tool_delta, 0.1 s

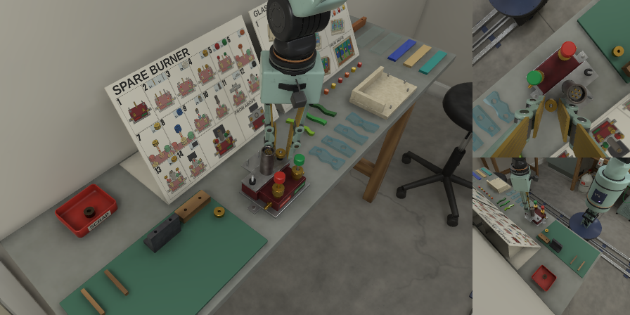R 109 668 662, 0 100 0, -100 0 0, 29. Camera 753, 0 73 69, 100 0 0

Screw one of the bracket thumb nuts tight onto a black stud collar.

R500500500500500500471
